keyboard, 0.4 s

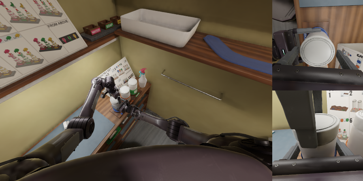R -181 735 417, -81 24 54, 55 0 83, 87. L -180 670 418, 0 100 0, -75 0 66, 104. Base. Head -7 53. Camera 1650, 0 80 60, 100 0 0

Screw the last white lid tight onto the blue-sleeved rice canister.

R> x10 L> q42
